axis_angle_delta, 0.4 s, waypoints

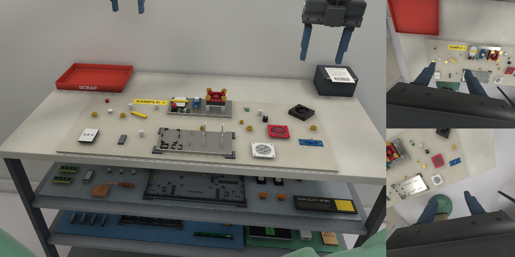R 703 -396 298, 0 0 -100, 0 -100 0, 64. L 876 130 321, 0 1 -100, -1 -100 -1, 70. Camera -12 -280 569, 79 19 -58, 24 -97 1

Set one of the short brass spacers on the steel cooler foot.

right position: 2.2 10.0 -5.6; rotation: -0.04 0.11 0.99 2.4; gripper: 2.4
left position: -8.8 2.2 -6.6; rotation: -0.01 0.00 -1.00 24.7; gripper: 7.0
